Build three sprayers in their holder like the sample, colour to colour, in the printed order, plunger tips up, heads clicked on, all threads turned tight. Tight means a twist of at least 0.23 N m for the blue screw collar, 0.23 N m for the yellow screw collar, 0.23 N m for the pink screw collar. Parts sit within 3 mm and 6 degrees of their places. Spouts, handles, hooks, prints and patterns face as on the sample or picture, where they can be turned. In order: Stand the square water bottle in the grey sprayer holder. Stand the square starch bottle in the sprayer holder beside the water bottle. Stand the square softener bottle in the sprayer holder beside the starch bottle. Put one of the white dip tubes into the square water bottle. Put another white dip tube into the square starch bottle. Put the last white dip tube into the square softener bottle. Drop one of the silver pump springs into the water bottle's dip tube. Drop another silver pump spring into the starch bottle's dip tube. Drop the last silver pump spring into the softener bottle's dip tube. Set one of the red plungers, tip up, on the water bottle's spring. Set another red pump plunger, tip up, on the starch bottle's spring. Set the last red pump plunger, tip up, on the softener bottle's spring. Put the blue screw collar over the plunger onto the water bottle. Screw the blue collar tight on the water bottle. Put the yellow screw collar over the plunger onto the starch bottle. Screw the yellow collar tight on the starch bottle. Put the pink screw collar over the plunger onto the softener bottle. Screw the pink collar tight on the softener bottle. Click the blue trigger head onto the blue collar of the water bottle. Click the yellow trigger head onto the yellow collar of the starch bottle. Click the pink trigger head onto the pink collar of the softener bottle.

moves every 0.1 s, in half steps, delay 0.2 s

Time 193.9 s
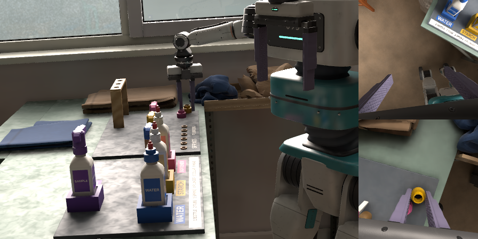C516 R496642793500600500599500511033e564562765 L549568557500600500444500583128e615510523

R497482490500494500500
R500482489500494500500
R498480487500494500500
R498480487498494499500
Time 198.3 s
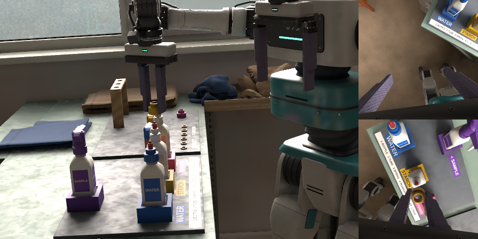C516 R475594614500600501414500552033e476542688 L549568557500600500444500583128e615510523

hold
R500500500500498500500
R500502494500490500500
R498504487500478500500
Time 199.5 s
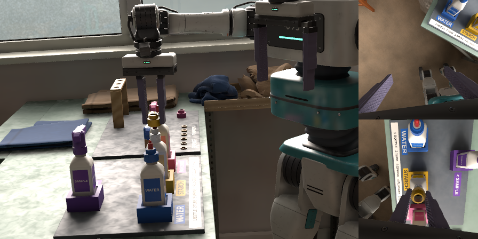C516 R474601610500600500402500518033e476545684 L549568557500600500444500583128e615510523

R502514501
hold
hold
hold
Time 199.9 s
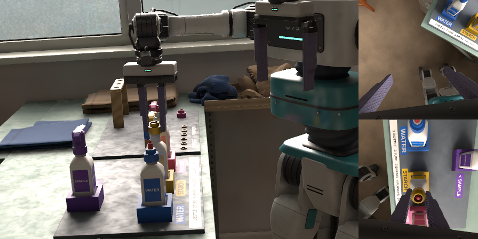C516 R475606610500600500402500519033e475548684 L549568557500600500444500583128e615510523

R498500499
R498502499
R498510499
R500518500
R500514500
hold
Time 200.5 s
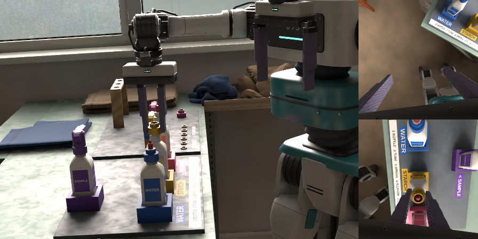C516 R474606610500600500402500519033e475548684 L549568557500600500444500583128e615510523

hold
R500506500500542500500e500498500
R500506500500586500500
R500506500500602500500
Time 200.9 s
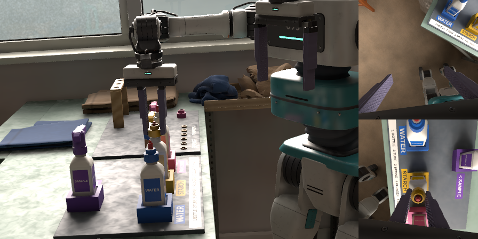C516 R474607610500600500402500519033e475549684 L549568557500600500444500583128e615510523

R500506500500604500500e501498504
R500506500500604500500
R500506500500604500500
R500506500500604500500
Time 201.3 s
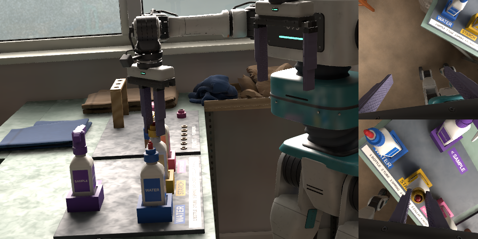C516 R474607610500600500437500578033e475548684 L549568557500600500444500583128e615510523

R500506500500604500500e500498500
R500506500500604500500
R500506500500604500500
R500506500500604500500
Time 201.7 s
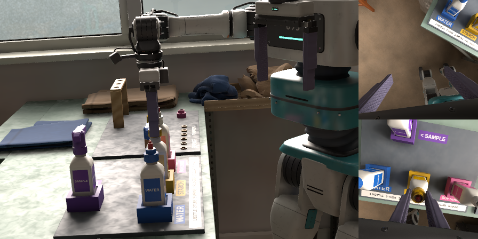C516 R474607610500600500510500599033e475548684 L549568557500600500444500583128e615510523

R500506500500604500500e500500500
R500506500500604500500
R500506500500604500500
R500506500500604500500e500500500
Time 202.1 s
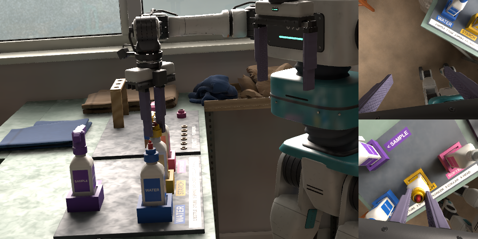C516 R474607610500600500577500564033e475548684 L549568557500600500444500583128e615510523

R500506500500604500500
R500506500500604500500
R500506500500604500500e500500500
R500506500500604500500
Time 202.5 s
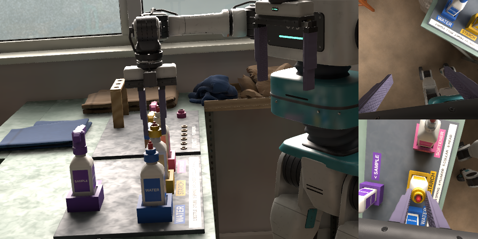C516 R474608610500600500600500491033e475548685 L549568557500600500444500583128e615510523

R500506500500604500500
R500506500500604500500e501498498
R500506500500604500500
R500506500500604500500
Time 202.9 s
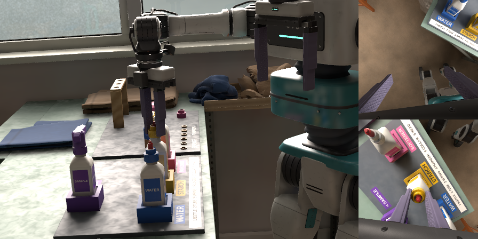C516 R474608610500600500571500430033e475548685 L549568557500600500444500583128e615510523

R500506500500598500500
R500506500500574500500
R500504500500550500500e500496500
R500504500501538498500
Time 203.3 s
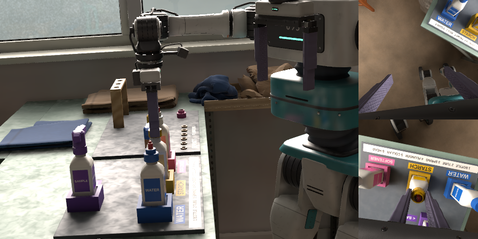C516 R474608610500600500494500400033e475548685 L549568557500600500444500583128e615511523

R500504500501534498500
R500504500500534500500
R500504500500540500500
R499504502500564500500
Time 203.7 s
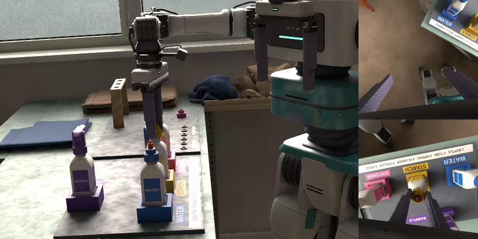C516 R474608610500600500462500407033e475547684 L549568557500600500444500583128e615510523

R499504502500590500500e500498500
R500504500500602500500
R500504500500596500500
R499504502500560500500
